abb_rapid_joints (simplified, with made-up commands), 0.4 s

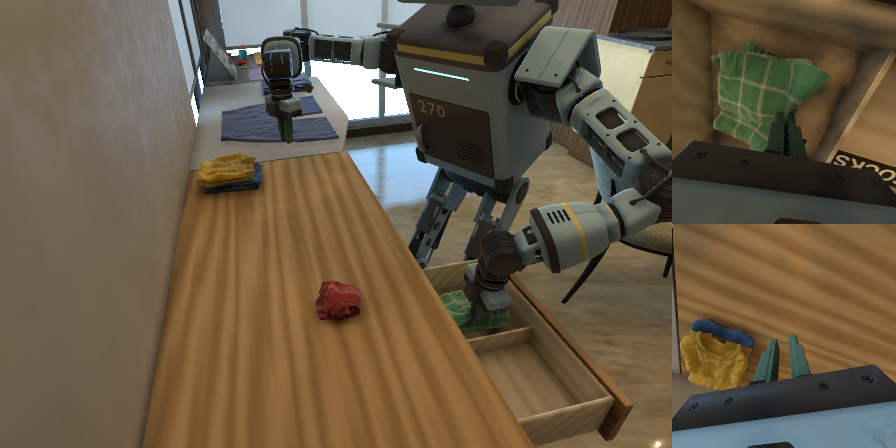R joints 120 67 -94 118 94 -91 46, 427 -329 991, 0 0 -100, -8 100 0, 15. L joints 67 65 -79 107 -108 63 -165, 372 331 721, -7 -16 -99, 44 88 -17, 3. Torso joints 440. Base. Camera 1055 675 1445, -52 -65 -55, -77 64 -4
T_ROB_R: MoveAbsJ [120.0,67.1,-94.3,117.7,93.8,-90.8,45.7], v10, fine, tool0;
T_ROB_R: g_MoveTo 14.9;
T_ROB_L: MoveAbsJ [67.3,65.4,-79.2,106.9,-107.8,63.0,-165.3], v10, fine, tool0;
T_ROB_L: g_MoveTo 2.9;
Set_torso [440.0];
Set_base [0.0,0.0,0.0];

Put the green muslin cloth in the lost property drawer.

T_ROB_L: MoveAbsJ [66.7,64.8,-79.4,104.9,-107.7,62.1,-166.7], v30, fine, tool0;
T_ROB_L: g_MoveTo 3.3;
